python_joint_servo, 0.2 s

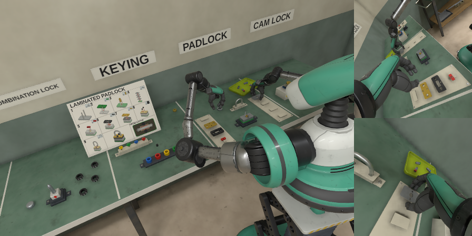R joints 86 30 -81 68 60 -56 31, 692 -133 881, 0 -1 -100, 98 20 0, 46, tips 15 17 124, 24 77 125, 7 78 125, -10 40 66, -21 39 60. L joints 63 43 -27 94 90 -98 -40, 512 198 1020, 1 0 -100, -20 98 -1, 19, tips 15 -30 124, 24 -64 126, 6 -64 125, -10 -40 66, -22 -39 59. Torso joints 228. Camera -357 510 1701, 78 -9 -62, -22 -97 -13
right.servo_j([1.494, 0.524, -1.409, 1.184, 1.051, -0.976, 0.547])
right.gripper.move(0.046)
right.move_thumb(0.015, 0.017, 0.124)
right.move_index(0.024, 0.077, 0.125)
right.move_middle(0.007, 0.078, 0.125)
right.move_ring(-0.010, 0.040, 0.066)
right.move_little(-0.021, 0.039, 0.060)
left.servo_j([1.096, 0.749, -0.471, 1.646, 1.572, -1.713, -0.694])
left.gripper.move(0.019)
left.move_thumb(0.015, -0.030, 0.124)
left.move_index(0.024, -0.064, 0.126)
left.move_middle(0.006, -0.064, 0.125)
left.move_ring(-0.010, -0.040, 0.066)
left.move_little(-0.022, -0.039, 0.059)
torso.move(0.228)

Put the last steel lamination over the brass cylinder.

right.servo_j([1.493, 0.526, -1.409, 1.188, 1.049, -0.976, 0.550])
right.gripper.move(0.029)
right.move_thumb(0.015, 0.026, 0.124)
right.move_index(0.024, 0.067, 0.125)
right.move_middle(0.007, 0.067, 0.125)
right.move_ring(-0.010, 0.040, 0.067)
right.move_little(-0.021, 0.039, 0.059)
left.move_thumb(0.015, -0.031, 0.124)
left.move_little(-0.021, -0.039, 0.059)
